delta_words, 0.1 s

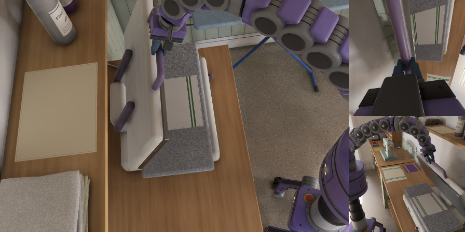R -151 874 638, -40 92 -4, 91 40 8, 22. Camera 2266, -11 90 42, 99 12 0

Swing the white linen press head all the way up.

R left 1 down 3 tipaway 0 open 40
